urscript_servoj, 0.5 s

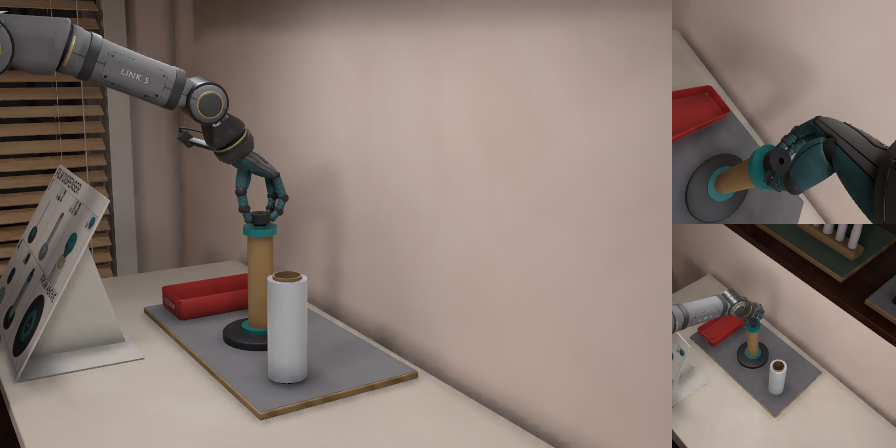R joints 13 40 12 71 -1 33 -14, 654 -17 985, -1 -1 -100, 99 14 -1, 28, tips 13 19 104, 18 59 105, 3 59 105. Torso joints 554. Base. Camera 148 -1105 1241, 50 84 -22, 86 -51 1
servoj([0.2228, 0.7041, 0.2169, 1.2457, -0.0125, 0.5803, -0.2373])
rq_move(166)
set_thumb([0.013, 0.019, 0.104])
set_index([0.018, 0.059, 0.105])
set_middle([0.003, 0.059, 0.105])
set_torso([0.554])
set_base([0.000, 0.000, 0.0000])

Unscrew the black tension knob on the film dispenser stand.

servoj([0.4007, 1.1058, 0.6058, 0.6334, 0.0512, 1.1835, -1.1522])
rq_move(208)
set_thumb([0.013, 0.020, 0.104])
set_index([0.018, 0.058, 0.105])
set_middle([0.003, 0.060, 0.105])
set_base([0.000, 0.000, -0.0002])
